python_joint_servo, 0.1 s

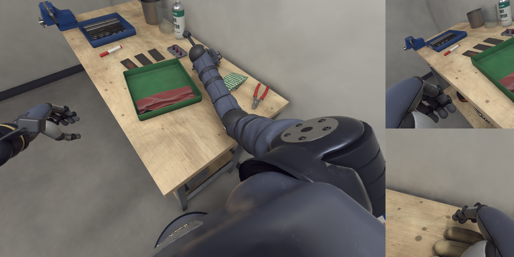R joints 37 22 4 68 -24 -71 89, 674 -545 26, 51 -13 -85, -3 -99 13, 96, tips 17 -17 120, 21 112 121, 8 115 119, -11 126 109, -27 111 98. L joints 101 49 -107 127 -138 47 -90, 509 62 159, 14 -36 -92, -94 25 -24, 36, tips 15 -21 124, 21 -73 126, 4 -73 125, -13 -73 122, -28 -75 109. Torso joints 727. Camera 106 -42 527, 45 -34 -82, -61 -80 0
right.servo_j([0.650, 0.379, 0.074, 1.181, -0.425, -1.236, 1.553])
right.gripper.move(0.096)
right.move_thumb(0.017, -0.017, 0.120)
right.move_index(0.021, 0.112, 0.121)
right.move_middle(0.008, 0.115, 0.119)
right.move_ring(-0.011, 0.126, 0.109)
right.move_little(-0.027, 0.111, 0.098)
left.servo_j([1.767, 0.855, -1.859, 2.208, -2.415, 0.816, -1.575])
left.gripper.move(0.036)
left.move_thumb(0.015, -0.021, 0.124)
left.move_index(0.021, -0.073, 0.126)
left.move_middle(0.004, -0.073, 0.125)
left.move_ring(-0.013, -0.073, 0.122)
left.move_little(-0.028, -0.075, 0.109)
torso.move(0.727)

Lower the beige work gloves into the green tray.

right.servo_j([0.675, 0.381, 0.078, 1.164, -0.402, -1.272, 1.517])
right.move_thumb(0.015, -0.024, 0.118)
right.move_index(0.021, 0.117, 0.117)
right.move_middle(0.005, 0.119, 0.117)
right.move_ring(-0.012, 0.127, 0.108)
right.move_little(-0.029, 0.113, 0.096)
left.servo_j([1.767, 0.853, -1.859, 2.206, -2.413, 0.816, -1.575])
